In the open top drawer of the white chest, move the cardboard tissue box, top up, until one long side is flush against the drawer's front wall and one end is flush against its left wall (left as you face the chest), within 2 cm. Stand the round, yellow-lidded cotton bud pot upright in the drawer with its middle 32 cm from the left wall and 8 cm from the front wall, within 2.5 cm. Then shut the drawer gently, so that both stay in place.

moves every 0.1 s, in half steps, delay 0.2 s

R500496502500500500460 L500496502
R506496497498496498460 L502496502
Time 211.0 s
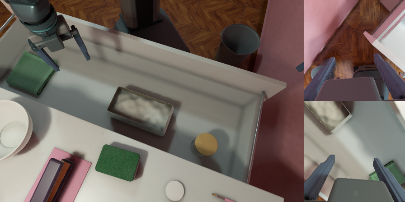C569 R444616325500600501409500459080e448553349 L618616323500600500409500460080e607553346

R513496490497490496460 L504496503
R524496481495484493500 L509496507
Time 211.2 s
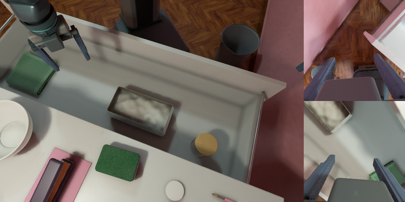C569 R444616325500600501409500459080e448553349 L618616323500600500409500460080e607553346

R534496471490476489460 L511496507
R540494468488472487473 L511496509
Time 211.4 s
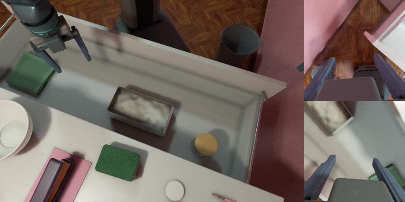C569 R446616323502600500411501455070e448553349 L619616323500600500409500460080e608553346

R542494466488470487500 L513496508
R544492464488470489500 L517496510
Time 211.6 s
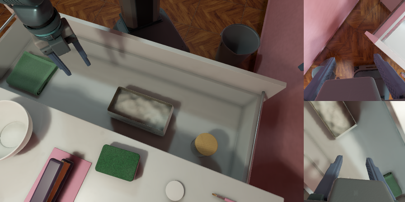C569 R449615321505600497414503449049e449553347 L620616324500600500409500460080e609553347

R543490462487470490500 L520496511
R544488464484470488500 L520496513
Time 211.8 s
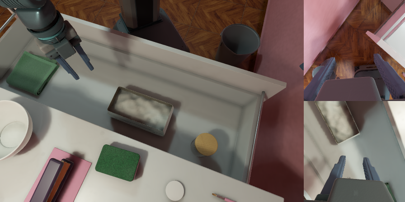C569 R453615317510599494421505439036e450553345 L621616325500600500409500460080e610553348

R544488464484470488500 L520496511
R544488464483470490500 L517498510
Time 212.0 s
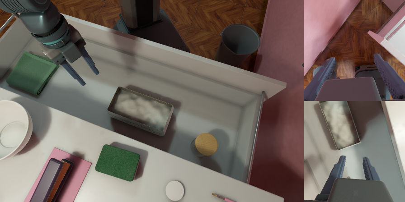C569 R458615312515598491428504430036e452553343 L623616326500600500409500460080e612553348

R546486464483470490500 L515498510
R544484466483472490500 L513496510
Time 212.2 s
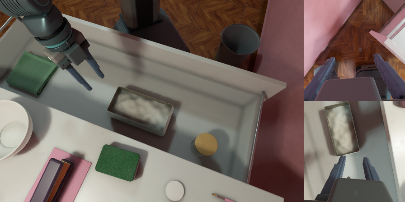C569 R464613307522597486439502420036e453553341 L626616327500600500409500460080e614553349

R540484466483474492500 L513496508
R532486471485478494500 L511496505
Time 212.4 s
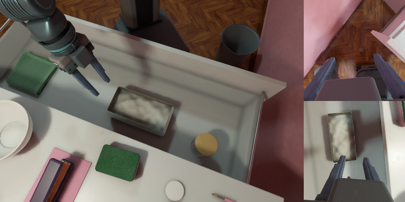C569 R468613304526595484447500415036e454553339 L627616328500600500409500460080e615553350

R523488479487484496500 L507496505
R515492490492490497500 L504496503
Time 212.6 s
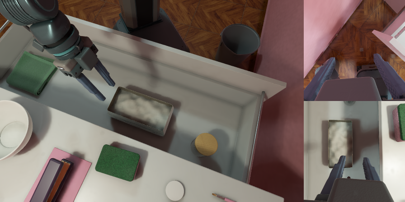C569 R473611299531593480457495410036e455553337 L629616328500600500409500460080e616553351

R506494499
L500496502
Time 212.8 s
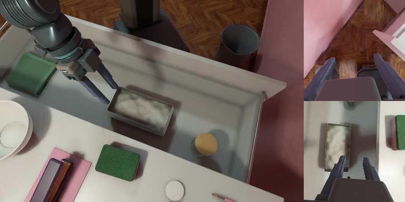C569 R475610297534592478462492408036e456553336 L630616329500600500409500460080e617553351

hold
hold
hold
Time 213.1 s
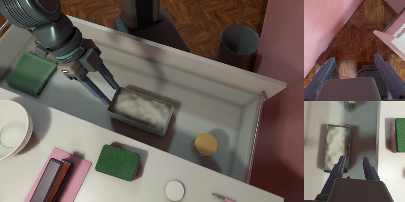C569 R476610297534591478463491408036e456553336 L630616329500600500409500460080e617553351

hold
R498496502
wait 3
